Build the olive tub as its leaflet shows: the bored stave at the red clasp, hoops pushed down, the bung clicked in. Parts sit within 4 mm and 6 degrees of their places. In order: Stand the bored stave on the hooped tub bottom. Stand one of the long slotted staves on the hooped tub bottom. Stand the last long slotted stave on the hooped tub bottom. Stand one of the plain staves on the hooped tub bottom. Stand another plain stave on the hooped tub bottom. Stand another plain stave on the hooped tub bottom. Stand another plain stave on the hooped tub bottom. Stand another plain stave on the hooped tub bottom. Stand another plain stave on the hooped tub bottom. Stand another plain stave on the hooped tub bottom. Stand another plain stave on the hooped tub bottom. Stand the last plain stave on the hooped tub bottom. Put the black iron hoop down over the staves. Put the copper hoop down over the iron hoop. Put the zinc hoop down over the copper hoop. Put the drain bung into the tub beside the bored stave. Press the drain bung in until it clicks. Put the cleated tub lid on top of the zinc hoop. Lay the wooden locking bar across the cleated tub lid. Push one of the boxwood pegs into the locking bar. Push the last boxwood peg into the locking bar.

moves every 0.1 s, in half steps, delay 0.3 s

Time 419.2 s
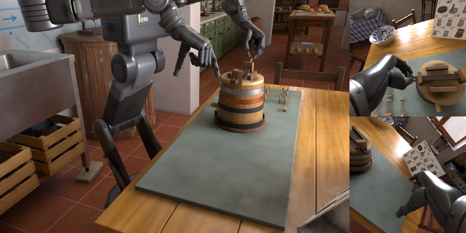C525 R515557451501600500598499478072t515488623i515606624m506544574r490540566l479539560e413514455 L576565539483593467402490519006t515464624i524442626m506445625r490457556l479458551e583502634

Lt501493498r500500501l500500501
hold
Lt501494498
L497500504500498500500
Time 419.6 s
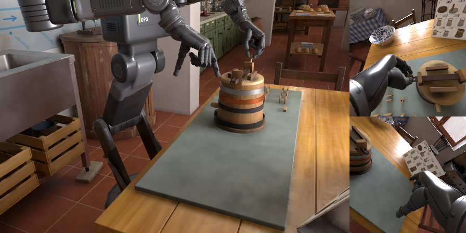C525 R515557451501600500598499478072t515488623i515606624m506544574r490540566l479539560e413514455 L576565539483593467402490519006t515465624i524443625m506444625r490457557l478459552e583502634

L497504504502498499500m500502499
L497508504t501492498
L499508503t501490497i499506498m500503498r500500499l501500499
L500508504t501489497
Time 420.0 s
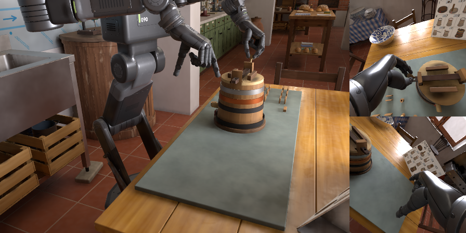C525 R515557451501600500598499478072t515488623i515606624m506544574r490540566l479539560e413514455 L576565539484593467402490519006t515464624i524443625m506444625r490457558l478459552e583503634

L502504508t501490497r499500498
L497502504509500495500i498507498l500500499
L493498495521500488500
L490496487528500484500
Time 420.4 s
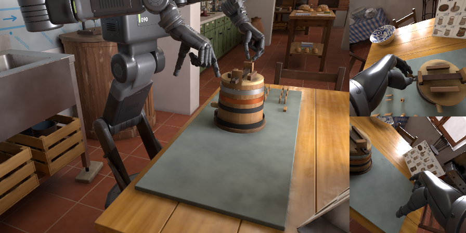C525 R515557451501600500598499478072t515488623i515606624m506544574r490540566l479539560e413514455 L576567539484593468402490519006t515464624i524443625m507444625r490457557l479459552e583503633

L490496483530498481500t501492498i498506498
L489500483530498481500t501493498e498470410
L490504485531498483500m500502499
L492510490523500487500t501494498i499505498
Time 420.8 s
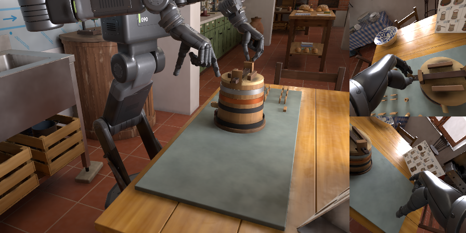C525 R515557451501600500598499478072t515488623i515606624m506544574r490540566l479539560e413514455 L576567539490597479402494518006t515464624i524442626m507444625r489457556l478459551e584501625

L496514497510500494500r500500501l500500501
L499518503t501495498
L500518504t501492497
Lt502489497i499507498m499503499
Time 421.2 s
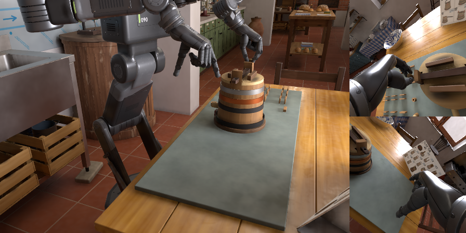C525 R515557451501600500598499478072t515488623i515606624m506544574r490540566l479539560e413514455 L575569536502600499401502516006t515464624i523442626m507444625r489457556l478459551e583497608

L501504502r500500499
Ll501500499
L499498503r500499499
Lt501492498
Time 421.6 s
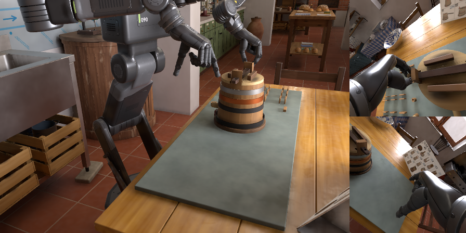C525 R515557451501600500598499478072t515488623i515606624m506544574r490540566l479539560e413514455 L575572536502600500401502516006t515464624i523442625m507444625r490457557l478459552e584499606

Lt501494498i499506498m500502499
Lt501495498m501501499
Lt500496499i499504499m501500500r500501501l500500501
Lr500501502l501500502
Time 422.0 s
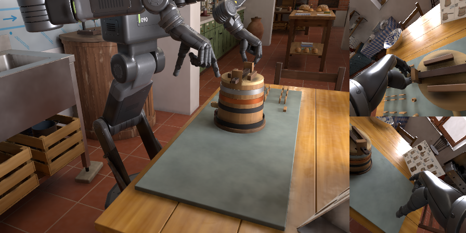C525 R515557451501600500598499478072t515488623i515606624m506544574r490540566l479539560e413514455 L575572536502600500401502516005t516463624i524442626m506444625r490457556l478459551e584499606

Lt501493498i498505498m500502500
Lt501493498l501500500
Lt501495498i499504498m500501499
Lt501496499l500501500
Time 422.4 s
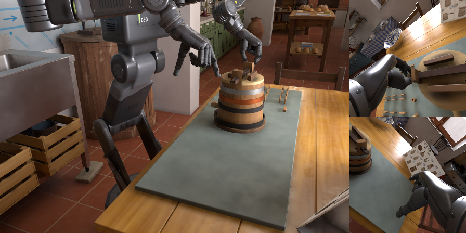C525 R515557451501600500598499478072t515488623i515606624m506544574r490540566l479539560e413514455 L575572536502600500401502516007t515465624i524442626m507444625r490458557l478459552e584499607

Lr500500501l500501501
Lt501492498i499505499m500502500
Lt501489497i499507498m500503499r500500499l500499500
Ll500499499
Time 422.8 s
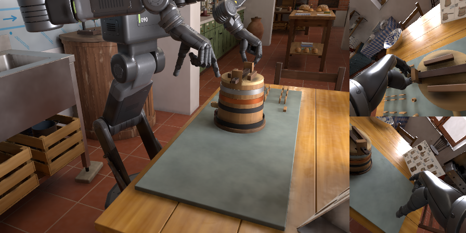C525 R515557451501600500598499478072t515488623i515606624m506544574r490540566l479539560e413514455 L575572536502600500401502516007t516465624i524442625m507444625r490458558l479459552e584499607

Lt501491497r500499498
Lt501494498i499505498m499502499l500500499
Lt500496498
Lt500496499i499504499m500501500l501500500
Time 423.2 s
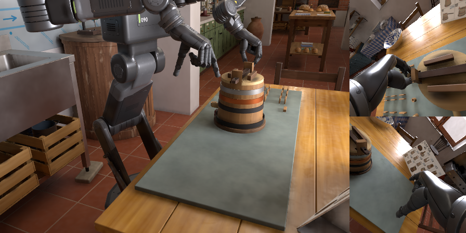C525 R515557451501600500598499478072t515488623i515606624m506544574r490540566l479539560e413514455 L575572536502600500401502516006t516464624i524442626m507444625r490458558l478459552e584499607

Lt501494498r500501501l501500501
Lt502489497i498506498m500503499
Lr500500499l500500499
Lt501491497
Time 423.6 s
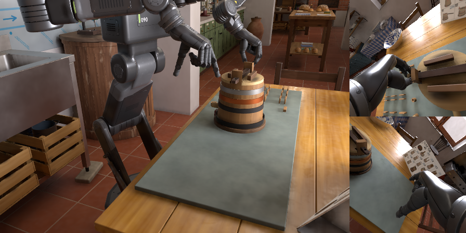C525 R515557451501600500598499478072t515488623i515606624m506544574r490540566l479539560e413514455 L575572536502600500401502516006t515465624i524443625m506444625r490457557l478459552e584499607

Lt501492498
Lt501493498
hold
Lt501496499i500503499m500501499
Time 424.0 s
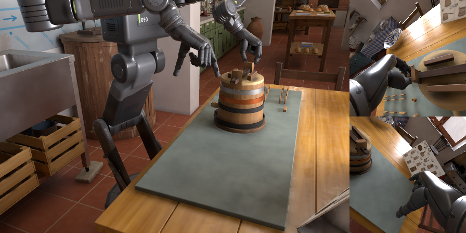C525 R515557451501600500598499478072t515488623i515606624m506544574r490540566l479539560e413514455 L575572536502600500401502516006t515464624i524442626m506444625r490457557l478459551e584499607

Lt500499500i500499500m500499500
Lt500501500
Lt500501500i499498500m500498500
Lt500502500i500498500m500498500
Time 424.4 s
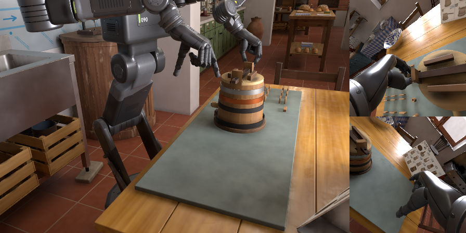C525 R515557451501600500598499478072t515488623i515606624m506544574r490540566l479539560e413514455 L575572536502600500401502516006t515464624i523442625m506444625r490457556l478459551e584499607

Lt500503500i500497500m500497500
Lt500508500i500492500m500490500r500500503l500500502
Lt500510500i500490500m500488500r500501504l500501503
Li500492500r500502507l501502506
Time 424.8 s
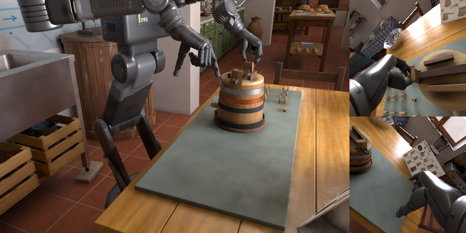C525 R515557451501600500598499478072t515488623i515606624m506544574r490540566l479539560e413514455 L575572536502600500401502516010t515466624i523440626m506442625r490457556l478459551e584499607

Ll500501503
Lr500500503l500500502
Lr500500502l500500502
Lr500500502
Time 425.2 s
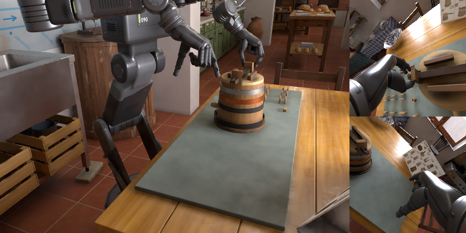C525 R515557451501600500598499478072t515488623i515606624m506544574r490540566l479539560e413514455 L575572536502600500401502516030t515475624i523430626m506431625r490459560l478460554e584499607

hold
L500490504r500500502l500500502
L503472510
L508456518500504500500l501500501
L510444531500510500500
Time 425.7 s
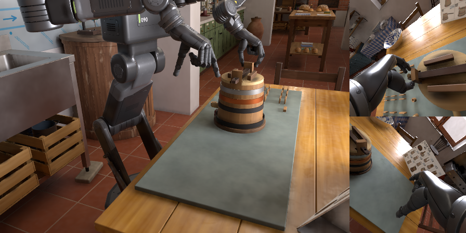C525 R515557451501600500598499478072t515488623i515606624m506544574r490540566l479539560e413514455 L575572536502600500401502516032t515477624i524429626m506429625r490459565l478460558e584499607

L510452538498518501500r500501500
L504474537499528503500e498490570
L498496533501536502500e497498568
L493506529501538502500
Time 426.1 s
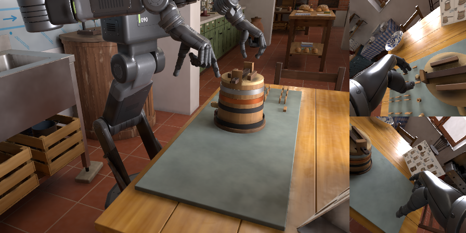C525 R515557451501600500598499478072t515488623i515606624m506544574r490540566l479539560e413514455 L576563540502600500402502521033t515477624i524429626m506429625r490459566l479460559e584495613

L492514527501538502500
L491516525501538502500
L490520526501538502500
L487522526499538503500
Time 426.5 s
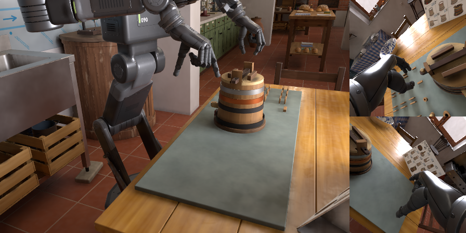C525 R515557451501600500598499478072t515488623i515606624m506544574r490540566l479539560e413515455 L576563547501600500410501544033t515477624i524429626m506429625r490460566l479460559e583495627

L487524526499538503500
L484524525499538503500
L484526525501538502500
L484526525501536502500e485510543
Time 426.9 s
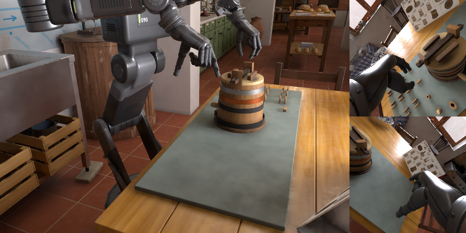C525 R515557451501600500598499478072t515488623i515606624m506544574r490540566l479539560e413515455 L574567552500600500426500567033t515477624i524429626m506429625r490460566l479460559e581499640

L482528526500536500500
L482528526498538501500
L481532527498538501500e481524540
L481530527498538501500e481524536
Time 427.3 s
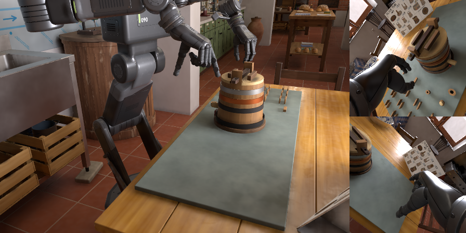C525 R515557451501600500598499478072t515488623i515606624m506544574r490540566l479539560e413515455 L571573557499600501447498584033t515477624i524429626m506429625r490460566l479460559e578503650

L478532526500538500500e484524529
L478532526500538500500e485522527
L478534526500538500500e486518524
L478534526500538500500e488512520
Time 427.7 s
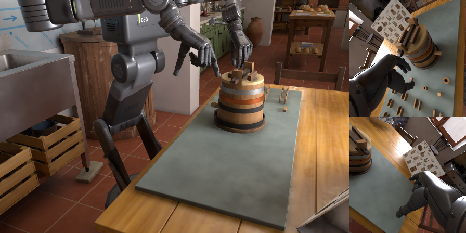C525 R515557451501600500598499478072t515488623i515606624m506544574r490540566l479539560e413514455 L567580562499600501472499596033t515477624i524429626m506429625r490460566l479460559e575507658

L476536527500538500500e488512516
L476538527498538501500e491514512
L476542527498538501500
L476546527499538498500
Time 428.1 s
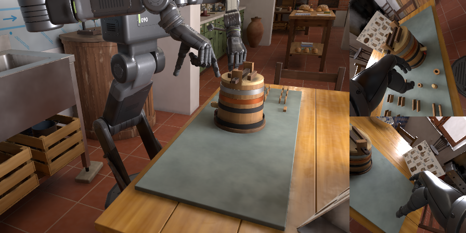C525 R515557451501600500598499478072t515488623i515606624m506544574r490540566l479539560e413515455 L562587567500600501499499600033t515477624i524429626m506429625r490460566l479460559e572511663

L477552524499538498500
L477564524499536498500e507520484
L481566520497528499500e508526482
L490558510498514501500e510524481
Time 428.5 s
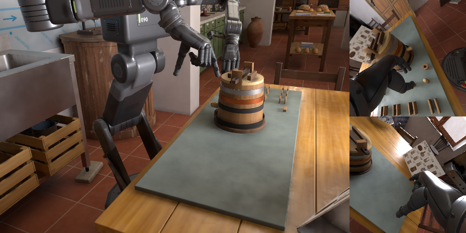C525 R515557451501600500598499478072t515488623i515606624m506544574r490540566l479539560e413514455 L557596573500600501525499597033t515477624i524429626m506429625r490460566l479460559e571513664

L497538502500504500500e509516483
L498518501
hold
hold
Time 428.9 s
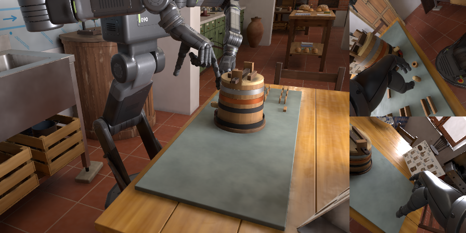C525 R515557451501600500598499478072t515488623i515606624m506544574r490540566l479539560e413514455 L554609576500600500541500591033t515477624i524429626m506429625r490460566l479460559e573517661

hold
hold
L500498500
L499498498
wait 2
L500498500
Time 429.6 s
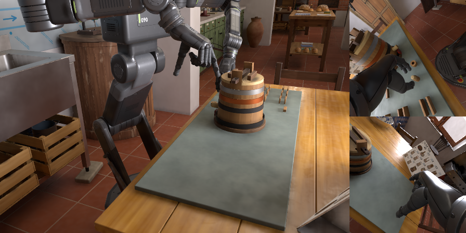C525 R515557451501600500598499478072t515488623i515606624m506544574r490540566l479539560e413515455 L554611576500600500540500591033t515477624i524429626m506429625r490460566l479460559e573519660

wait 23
L498510501t500498500i500503500m500501500
L498524501500502500500t500493500i500508500m500507500
L500530500t500488500i500513500m500512500
L500528500t500489500i500507500m500512500
L498518501t500496500i500507499m500505500
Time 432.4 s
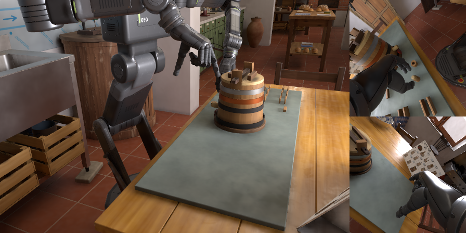C525 R515557451501600500598499478072t515488623i515606624m506544574r490540566l479539560e413515455 L555611575500600500540500591032t515477624i524430626m506430625r490460566l479460559e574519659

Lt500498500i500502500
Lt500497499i500504499m500501499r500500499
Lt501492497i499505498m500503498r500500497l500500498
Lt501495498i499504499m500502499
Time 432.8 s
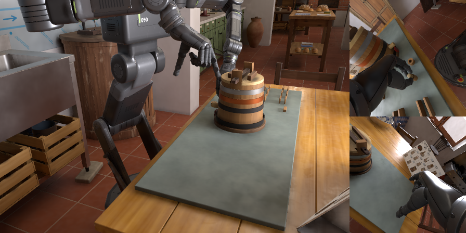C525 R515557451501600500598499478072t515488623i515606624m506544574r490540566l479539560e413515455 L555617575500600500541500591010t515466625i524440626m506442625r490460566l479460559e575521656

L500498500m500502500r500500497l500500497
Lt501496499i499504499r500500497
Lt501494498i499505498m500502499r500500497l500500498
Lm500502499r500500497l501499498
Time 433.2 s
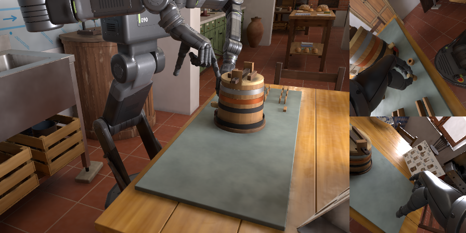C525 R515557451501600500598499478072t515488623i515606624m506544574r490540566l479539560e413515455 L554617575500600500541500591007t515464624i524442625m506442624r490460564l479460558e575521656

Lr500500497l501499498
Ll500499498
hold
Lr500499498l500499498
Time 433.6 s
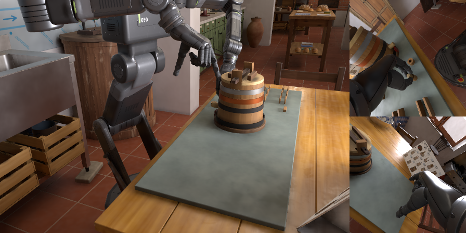C525 R515557451501600500598499478072t515488623i515606624m506544574r490540566l479539560e413515455 L555617575500600500541500591007t515465624i523443625m506443624r490460561l479460555e575521656

hold
L498494501
L498480501r499498499l500500499
L500466500
L500456500
L500450496500496500500
L499438482502490499500
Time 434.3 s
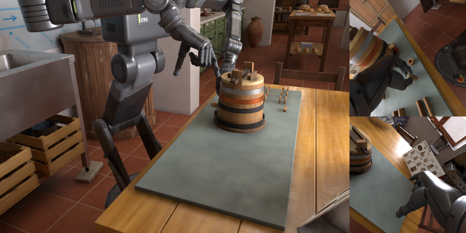C525 R515557451501600500598499478072t515488623i515606624m506544574r490540566l479539560e413515455 L554616575500600500541500591007t515465624i523443625m506443624r490459557l479458552e575521657

L497428463503486496500
L497418445505480493500m500503499
L497416433505474493500t500494499m500502499
L495416425505470493500e531484441
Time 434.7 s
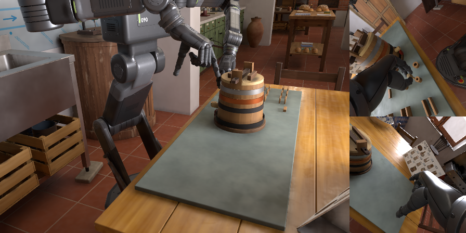C525 R515557451501600500598499478072t515488623i515606624m506544574r490540566l479539560e413515455 L555606574501600500538499592007t515465624i523443625m506443624r490458557l478459551e573518661

L494420423506470490500e537478422
L492420420506468490500e537476402
L490424416506466490500e534474392
L489432415506466490500e528472377
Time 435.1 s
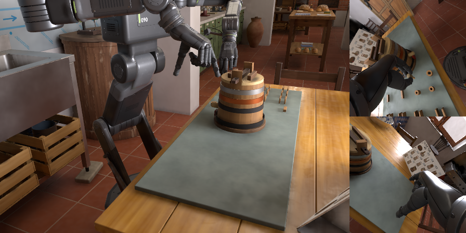C525 R515557451501600500598499478072t515488623i515606624m506544574r490540566l479539560e413515455 L554589561505600504522495597007t515465624i523443625m506443624r490458557l478459551e577515654

L490436412505466488500e517464367
L490440407504466486500
L489444406504464486500
L487450407504464486500
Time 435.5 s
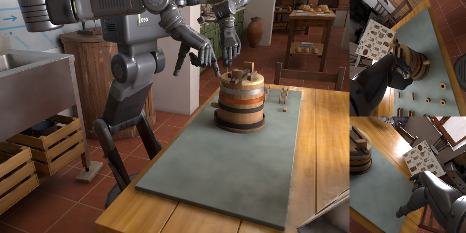C525 R515557451501600500598499478072t515488623i515606624m506544574r490540566l479539560e413514455 L553573544511599511498489599007t514465624i523443625m506443624r490458557l478459551e584510632

L489454406504464486500e466460365
L490460407504466486500
L491466406504466486500
L492474408504466486500t502493498m500503499
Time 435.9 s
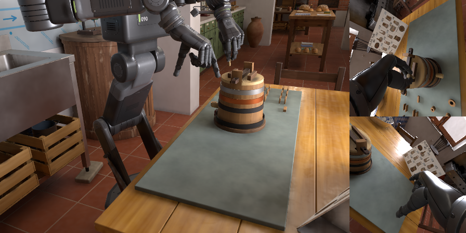C525 R515557451501600500598499478072t515488623i515606624m506544574r490540566l479539560e413514455 L552562524516597517472488595007t514465624i523443625m506443624r490458557l478459551e583502603

L494488414504466486500t502492498r500499499
L498508430504470486500t502493498
L502526451503478489500t501492498i499505499
L504534479502488495500t501491497m500504498
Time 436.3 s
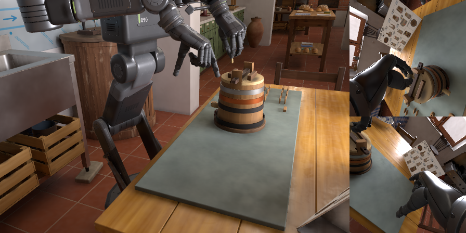C525 R515557451501600500598499478072t515488623i515606624m506544574r490540566l479539560e413514455 L550555504520595526448488585007t515465624i523443625m506443624r490458557l478459551e573496578

L506536499t501492498m500503499e493516488
L507532512t501494498m500502499
L508528514499500498500
L506516510i500504498
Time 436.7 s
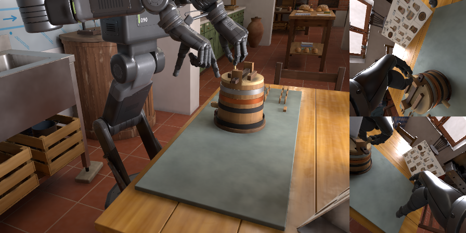C525 R515557450501600500598499478072t515488623i515606624m506544574r490540566l479539560e413514455 L550559493521592532434489574006t515464624i524443626m506443624r490457556l478459551e564499564

hold
hold
hold
hold
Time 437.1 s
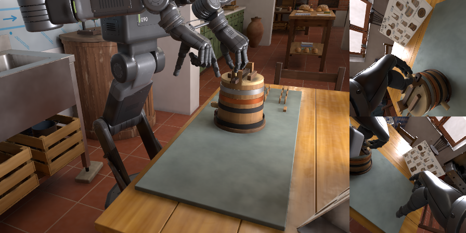C525 R515557451501600500598499478072t515488623i515606624m506544574r490540566l479539560e413514455 L551565495522592532434490574007t515465624i524443626m506443624r490457556l478459551e565501565

L500498504
L501498506
hold
hold
hold
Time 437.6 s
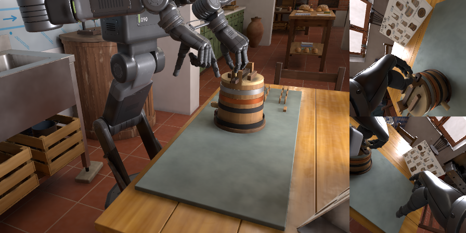C525 R515557451501600500598499478072t515488623i515606624m506544574r490540566l479539560e413514455 L551565495522592532434490574006t515465624i524443625m506443624r490457556l478459551e565501565

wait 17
Lt502494498m499503498
hold
hold
hold
hold
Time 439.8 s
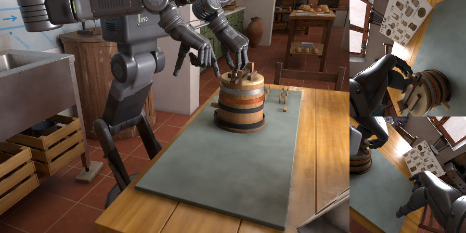C525 R515557451501600500598499478072t515488623i515606624m506544574r490540566l479539560e413514455 L552565495522592532434490574006t515465624i524443625m506443624r490457556l478459551e565501565

Lt500495499i498505499m500501500
L500498504
L498502505
L498506505499500503500
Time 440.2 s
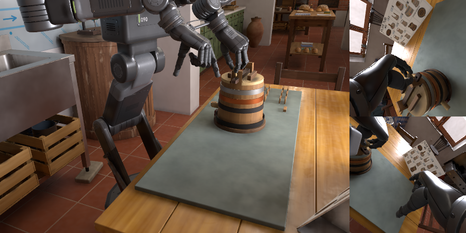C525 R515557451501600500598499478072t515488623i515606624m506544574r490540566l479539560e413514455 L552565495522592532434490574006t516464624i525443625m505445623r490457556l478459551e565501565

L497510504
L498508501
L496506497
L496502497497500502500
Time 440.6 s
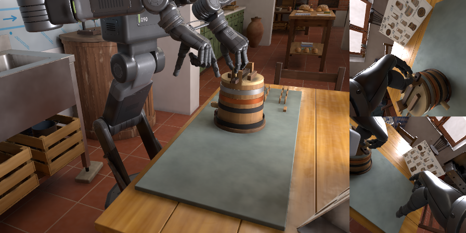C525 R515557451501600500598499478072t515488623i515606624m506544574r490540566l479539560e413514455 L551566495522592532434490574006t515465624i524443626m505444624r490457556l478459551e565502565

L501500506486500508500
L508496514476500514500
L511496519470500517500
L511498519469500517500e539510558
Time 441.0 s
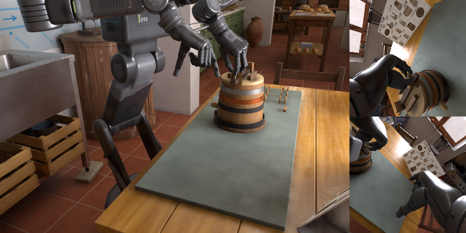C525 R515557451501600500598499478072t515488623i515606624m506544574r490540566l479539560e413514455 L551568494520593531434489574006t515465624i524443626m505445624r490457556l478459551e565503565

L509504520469502517500
L508506518472502516500
L504510511483500510500
L503516505
